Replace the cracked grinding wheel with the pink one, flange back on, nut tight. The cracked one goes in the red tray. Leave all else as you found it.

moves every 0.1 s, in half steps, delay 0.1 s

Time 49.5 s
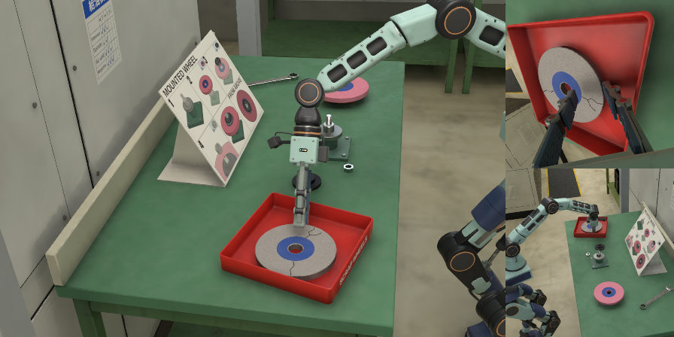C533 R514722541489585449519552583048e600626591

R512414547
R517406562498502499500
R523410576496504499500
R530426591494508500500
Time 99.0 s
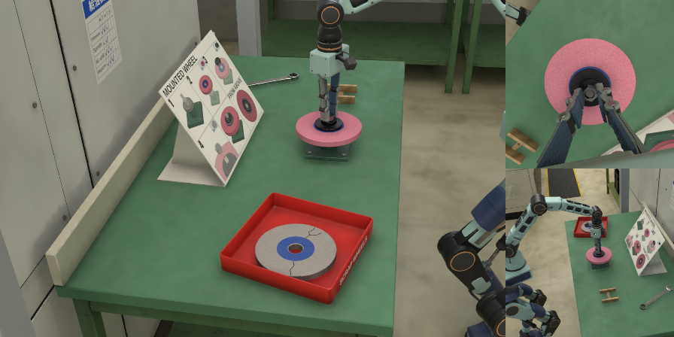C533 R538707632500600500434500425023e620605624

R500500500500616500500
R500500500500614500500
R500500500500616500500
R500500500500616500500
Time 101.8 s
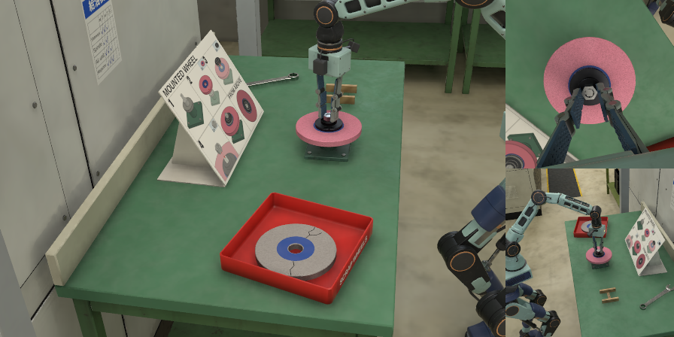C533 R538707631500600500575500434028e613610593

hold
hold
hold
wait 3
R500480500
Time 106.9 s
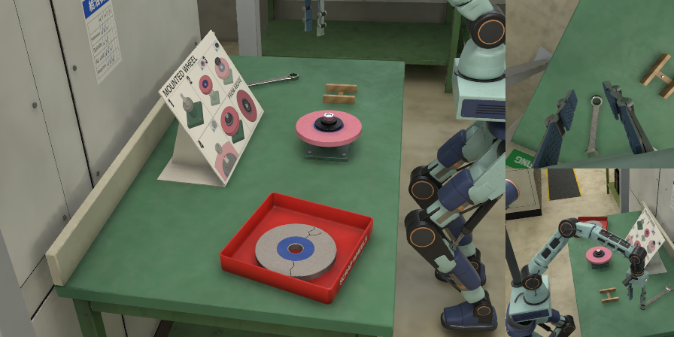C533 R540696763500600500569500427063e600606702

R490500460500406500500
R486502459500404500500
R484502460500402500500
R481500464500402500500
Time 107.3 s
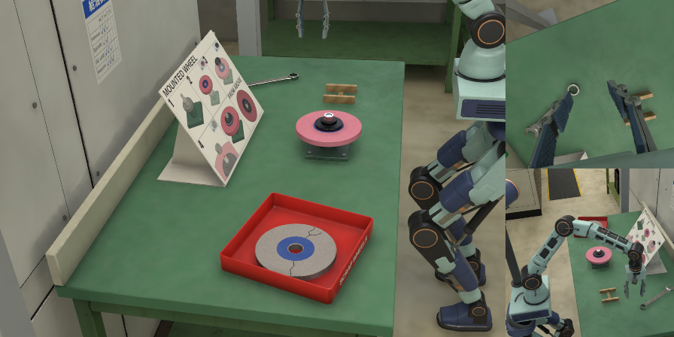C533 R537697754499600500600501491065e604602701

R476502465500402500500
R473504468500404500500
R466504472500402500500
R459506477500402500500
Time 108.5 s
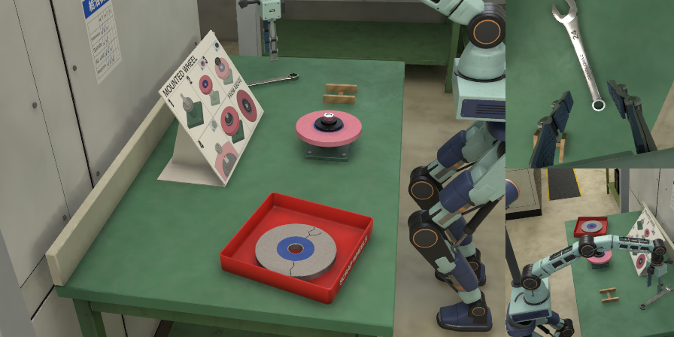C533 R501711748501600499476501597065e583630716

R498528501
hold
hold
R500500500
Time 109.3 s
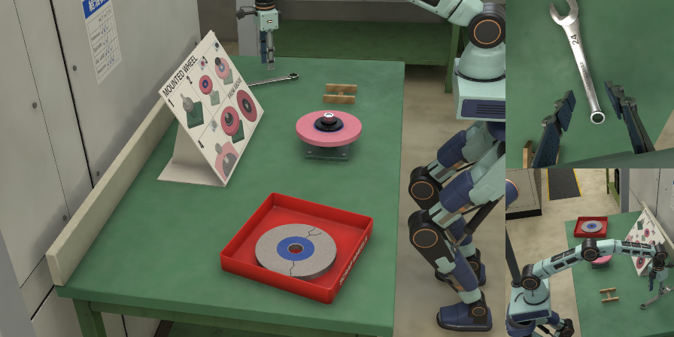C533 R498719747500600499475501597044e579639717

R460548481502498501500
R466550487
R477544492
R486532496
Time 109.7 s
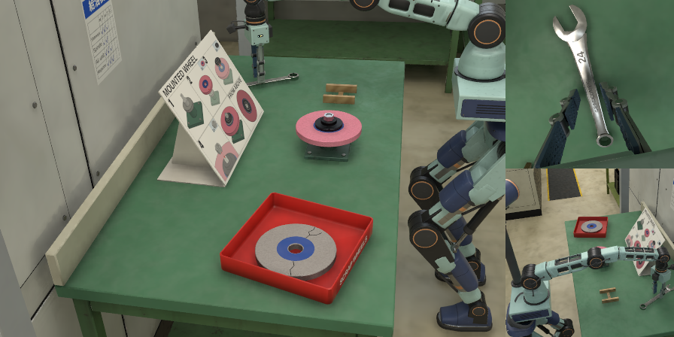C533 R491730744501600500474500597039e574656716

R494520498
hold
R499504502500500500490
R499504502500500500460
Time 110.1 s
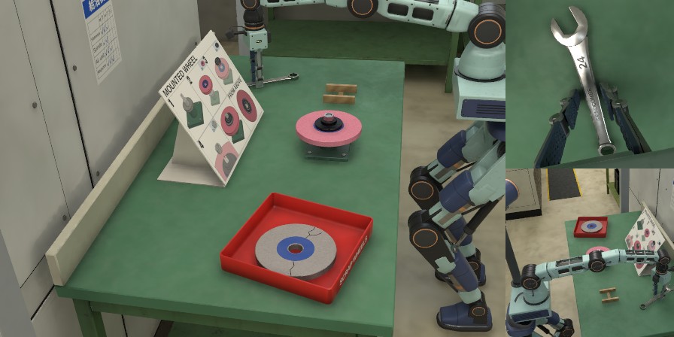C533 R490732743500600500474500596038e573659717

hold
R499504502500500500500
hold
hold
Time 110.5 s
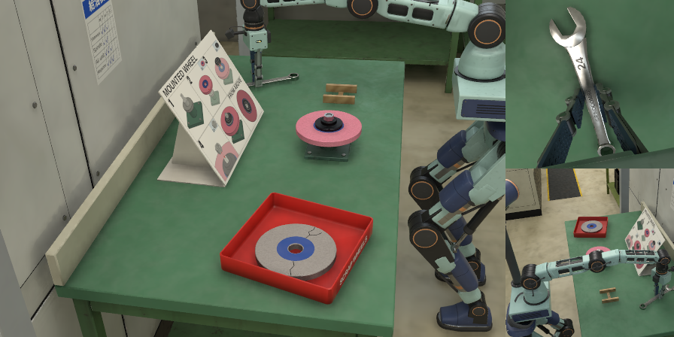C533 R490732743500600500474500596023e573659717

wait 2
R506484502
R512460503
R523426508
R533410509
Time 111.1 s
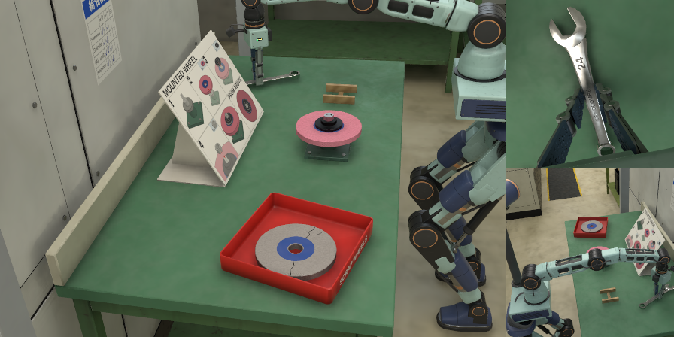C533 R491726744500600500474500596023e576649716

R541404509
R548406506
R562412502500504500500
R580428494498506499500e562394475
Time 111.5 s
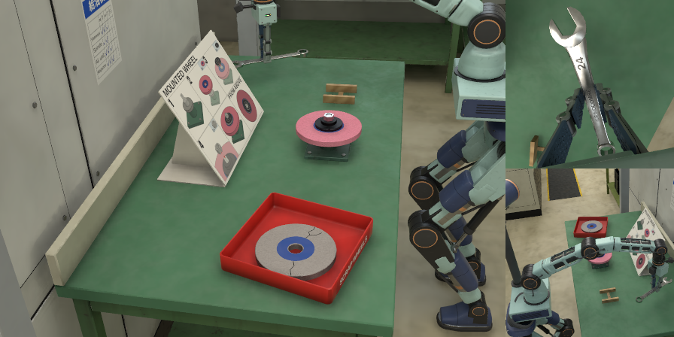C533 R501706746499600500474500597023e585626715

R599450485499506498500e575390466
R609474477501508498500e583400466
R617490473501510498500e590410466
R623496466499512498500
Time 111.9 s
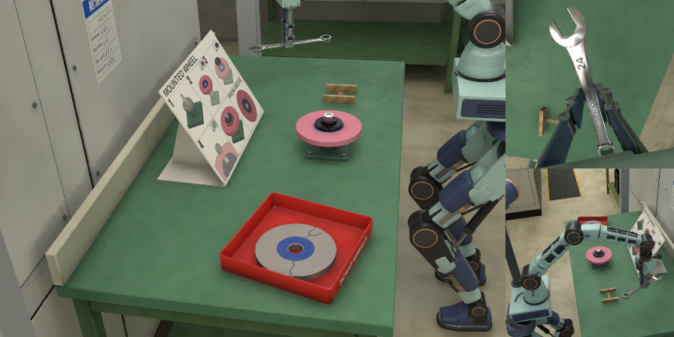C533 R520698743499600500479500598023e599608709

R619496451499512496500
R609498434499510496500
R588500416499510496500
R575500398499510498500
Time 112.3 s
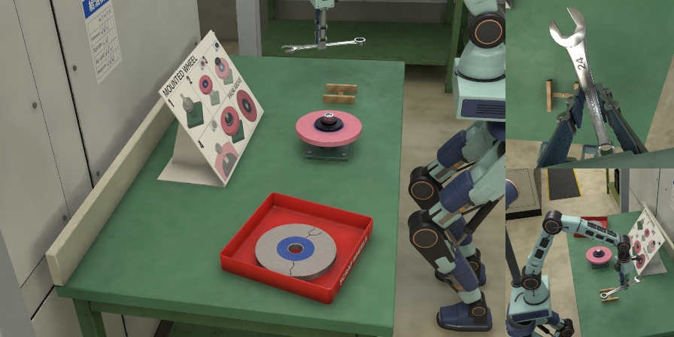C533 R545697733499600500487500599023e620592701

R553498384499510498500
R537498377499510498500
R527498373499508498500
R526498372499508498500
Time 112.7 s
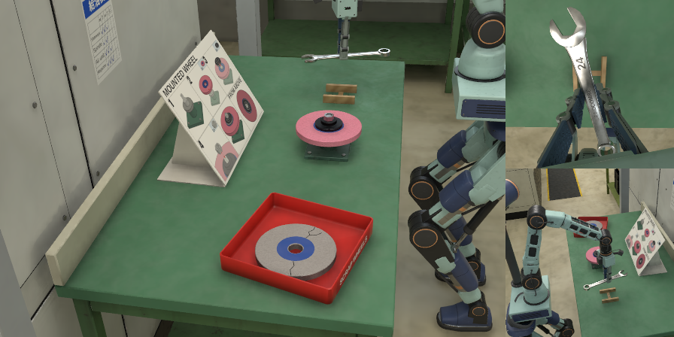C533 R558697709499600500495500600023e635586693

R526498372498508499500
R524498376498508499500
R526498372498508499500
R526498372498508499500
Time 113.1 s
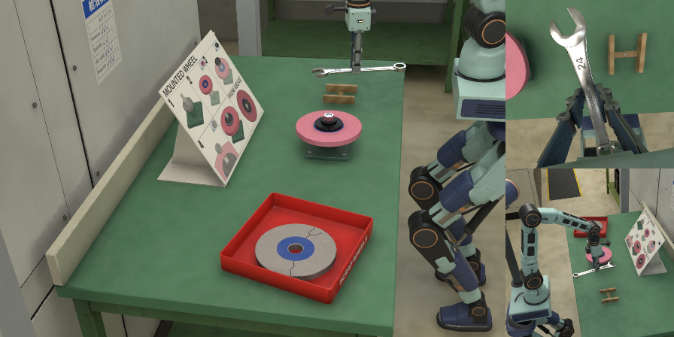C533 R565697678500600500502500600023e642585687

R527498373498508499500
R527498373498508499500
R525500374498506499500
R523502380498506499500
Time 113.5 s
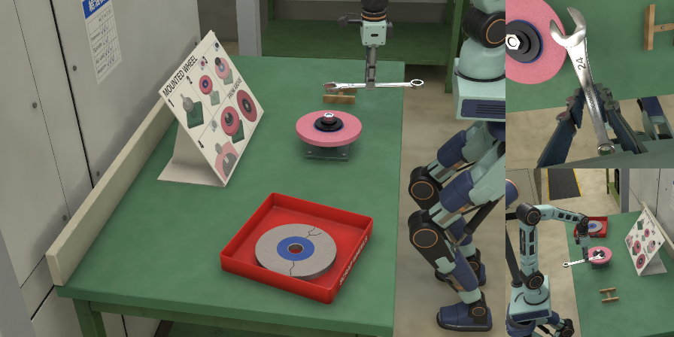C533 R572697650500600501509499600023e641585683

R519510406498506499500
R513522437498504499500
R506534470
R500538492
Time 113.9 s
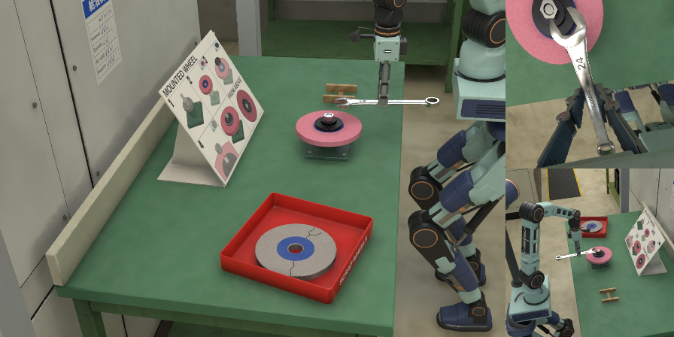C533 R576701632500600501512499599023e635587678

R500526500
hold
hold
hold
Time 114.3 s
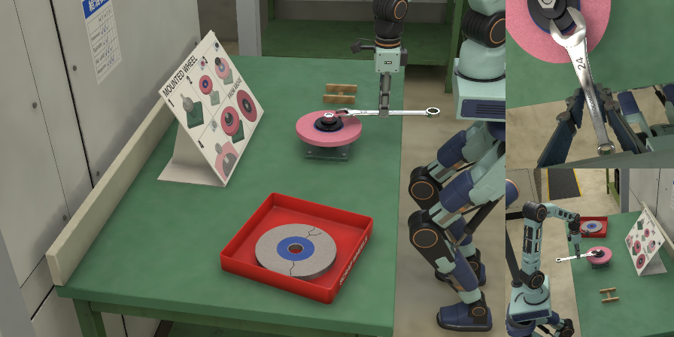C533 R576706632500600500512500599023e634587677

hold
hold
R487502494500502500500
R476504488
R472504488
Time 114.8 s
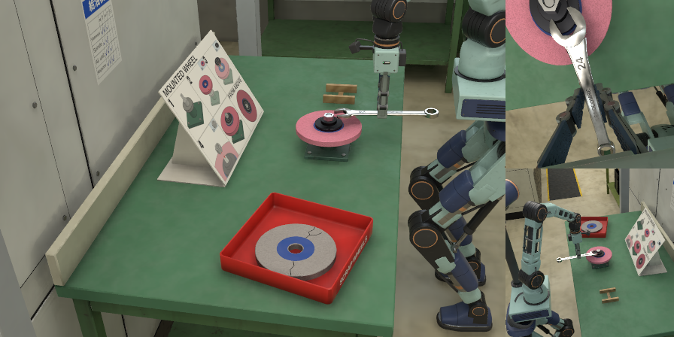C533 R573706630500600500513500599023e631588676

R472500495
R472498497
R476498496499502502500
R480498489499510502500
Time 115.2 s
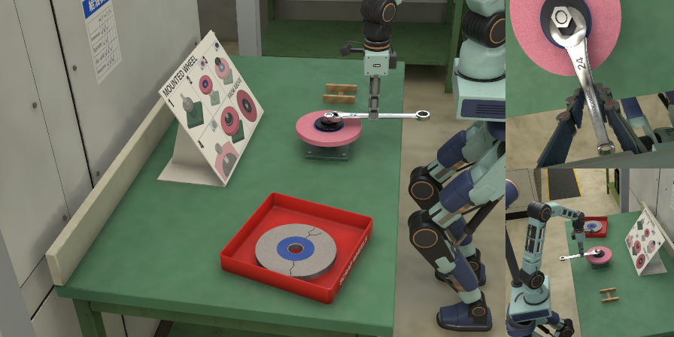C533 R567707629500600500514500599023e627590674

R486498482500520500500
R487498470500532500500
R484498460498542501500
R479498455498546501500
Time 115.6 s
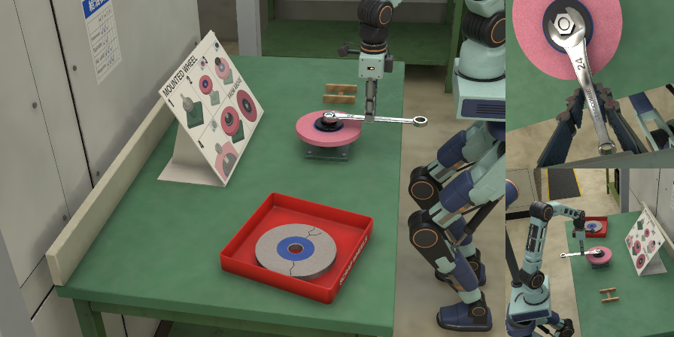C533 R565707624501600501534499594023e624592671

R476498457497546503500
R475498460497542503500
R474498466497538503500
R475498471497534503500
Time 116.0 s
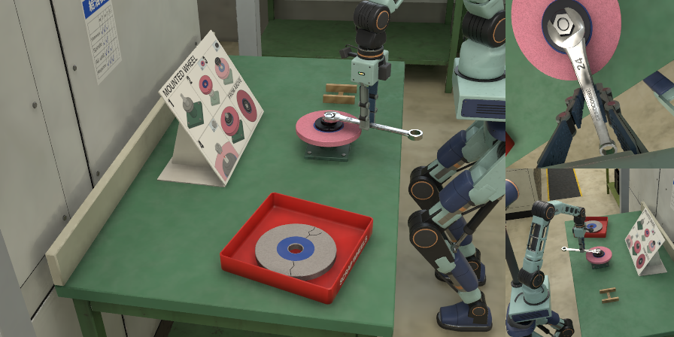C533 R562707617501600502561498580023e620595665

R474498474495530505500
R475498477495528505500
R475498479497524505500
R479498484497516505500
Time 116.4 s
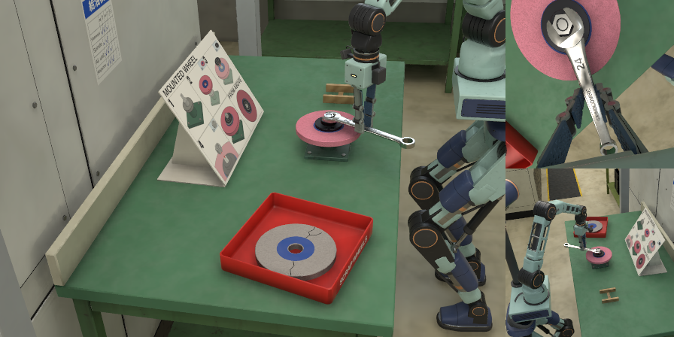C533 R559707613502600501573498568024e618597662

hold
R486498492497506505500
hold
R489498493497504505500
R496498501497492505500
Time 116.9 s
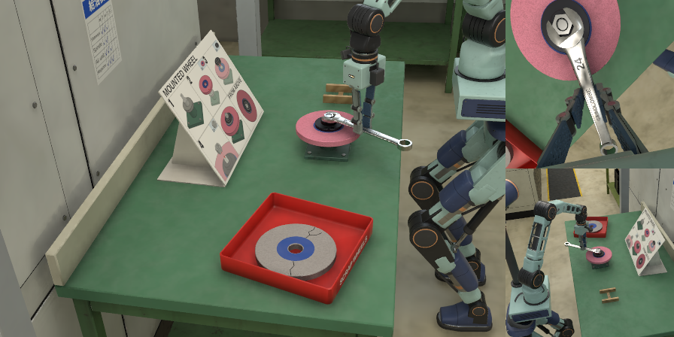C533 R559707613501600501575498567024e618597662

R505498505497482503500
R520498501499484502500
R536496489
R543490478
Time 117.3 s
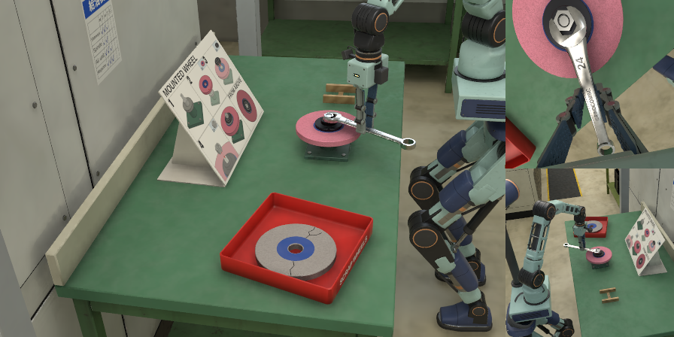C533 R562707613500600499568500573023e620596664

R540480484500498500500
R523462514500494500500
R503450550500490500500
R491462589501484498500
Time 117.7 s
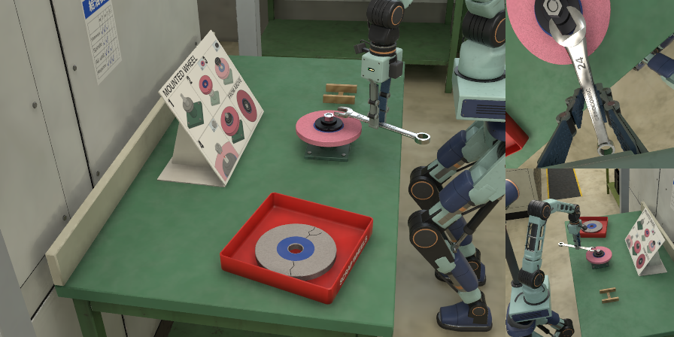C533 R568699615499600500565501576023e628591668

R484482614501478498500
R484494624501476498500
R486498624500476500500
R485498626502476501500
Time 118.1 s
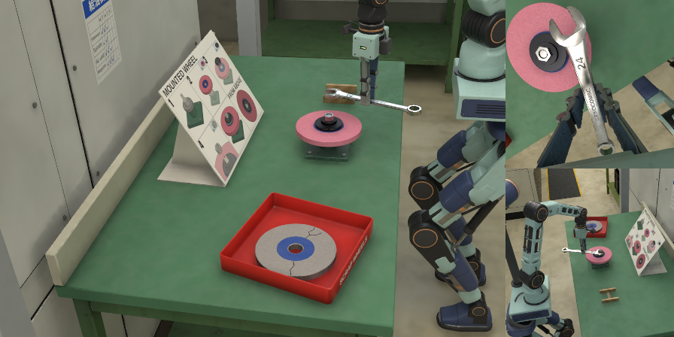C533 R564697641500600499550501587023e634587679

R487498629502476501500
R485498628502476501500
R485498628502474501500
R485498628502474501500
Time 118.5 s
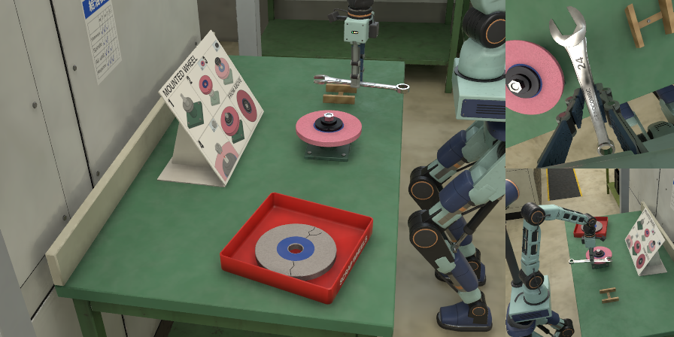C533 R561697670500600499532501595023e637586686

R486498624502476501500
R485500628502476499500
R484500624502476499500
R484498624502476501500
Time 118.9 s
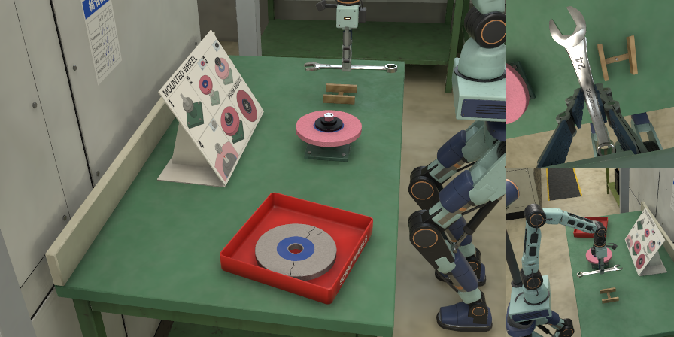C533 R557698697500600499514501599023e634586691

R483498628502476501500
R473498625502476501500
R461498618502476501500
R439498606502478501500
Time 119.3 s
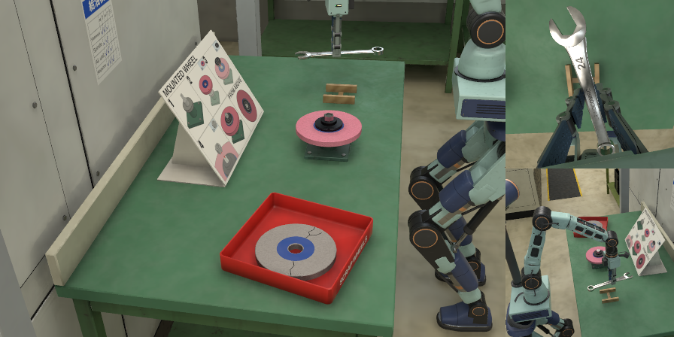C533 R551697725501600499495501600023e625590698

R416498590501480502500
R398500566501482502500
R383498550501486502500e405568531
R379500536501488502500
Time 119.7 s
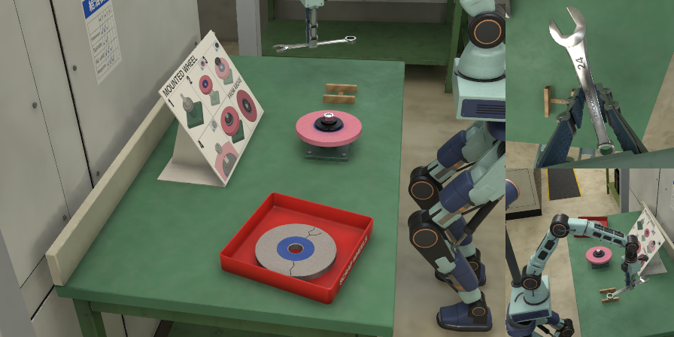C533 R533697740501600499483501598023e611598705

R377504527501488502500
R385528519501492502500
R402554511501494502500
R424572505501496504500
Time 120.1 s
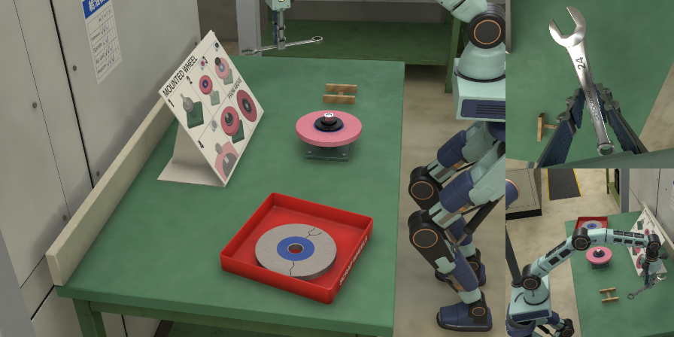C533 R505704746502600499475501597023e585626714

R440580499501498504500
R452586494
R459584489
R472572490
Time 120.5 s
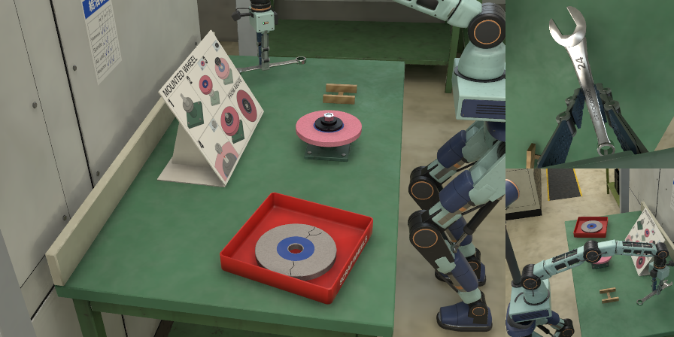C533 R494722745501600500474500597023e577645716

R481556493
R490536497
R496518499
hold
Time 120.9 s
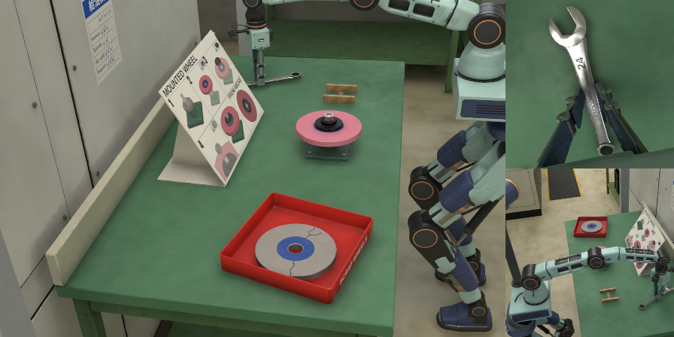C533 R492731744500600500474500597023e574653716

R500502500
R500500500
hold
R500500500500500500521
hold
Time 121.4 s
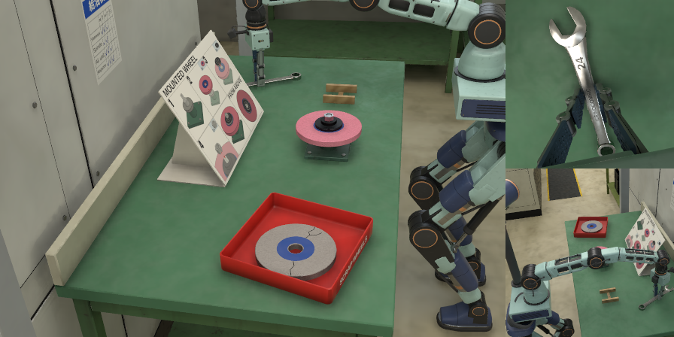C533 R492732744500600500474500597024e574653716

hold
hold
hold
hold
R504486499
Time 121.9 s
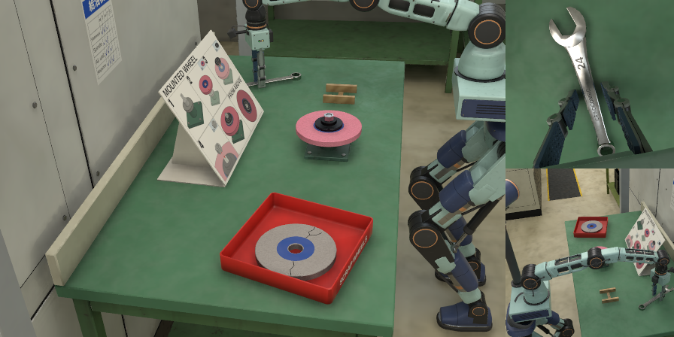C533 R492732744500600500474500597044e574653716

R513468499
R524448496
R534434490500500500516
R541426484
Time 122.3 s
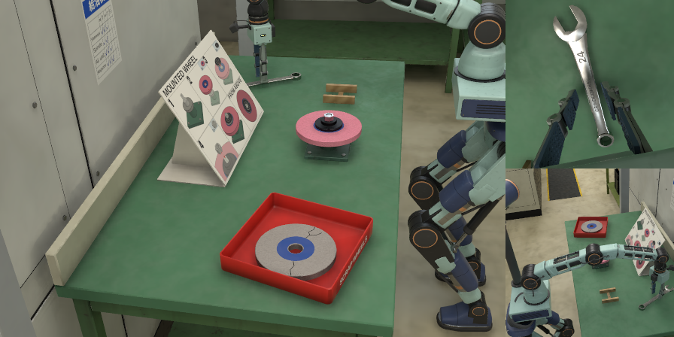C533 R495724743500600500474500597044e579639714

R546426481
R555426481500506500500
R561430479498514499500
R571434475499526498500
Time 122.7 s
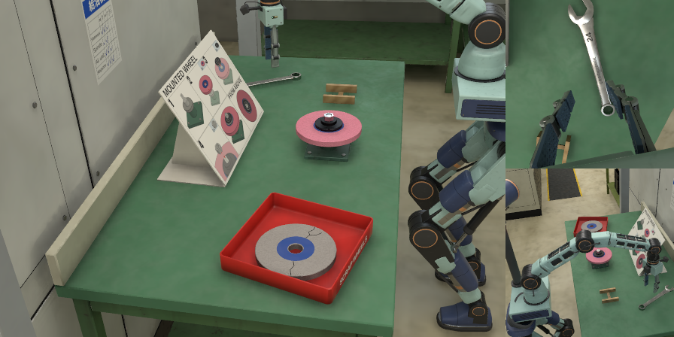C533 R505709740499600500476500597060e587623711

R578442473499536498540
R587450469499546498540
R588458472499552498540
R568472479501542498540
